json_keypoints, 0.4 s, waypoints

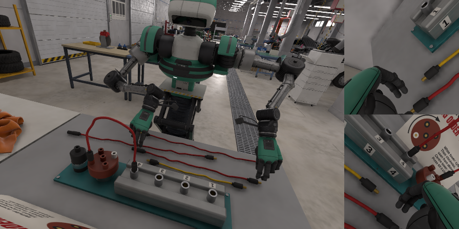R 465 -61 65, 1 -15 -99, 100 3 0, 32, tips 15 23 124, 24 70 125, 6 70 125, -10 40 66, -22 39 60. L 449 426 65, 0 16 -99, -100 -2 0, 32, tips 15 -23 125, 24 -70 126, 6 -71 125, -10 -40 66, -21 -39 59. Base. Camera 989 176 523, -86 -19 -48, -28 95 11
{"right": {"points": [463.9, -43.0, 183.4, 438.7, -62.0, 64.8, 490.4, -60.3, 64.8], "thumb": [15.3, 23.3, 124.2], "index": [23.7, 70.0, 125.2], "middle": [6.2, 70.0, 125.3], "ring": [-10.1, 40.4, 65.8], "little": [-21.6, 39.0, 59.8]}, "left": {"points": [449.3, 406.0, 183.7, 423.3, 425.1, 65.3, 475.2, 426.3, 65.4], "thumb": [15.4, -23.5, 124.7], "index": [24.0, -70.2, 125.7], "middle": [6.2, -70.6, 125.4], "ring": [-9.5, -40.5, 65.7], "little": [-21.3, -39.1, 59.5]}, "base": [0.0, 0.0, 0.000]}

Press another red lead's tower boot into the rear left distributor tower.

{"right": {"points": [464.2, -41.5, 147.4, 439.2, -60.7, 28.7, 490.9, -58.6, 28.7], "middle": [6.4, 69.9, 125.0], "ring": [-10.1, 40.4, 65.9], "little": [-21.2, 39.1, 60.0]}, "left": {"points": [446.6, 393.5, 147.8, 420.4, 412.4, 29.3, 472.3, 414.0, 29.5], "thumb": [15.3, -23.6, 124.7], "little": [-21.0, -38.4, 58.8]}, "base": [0.1, 0.1, 0.000]}
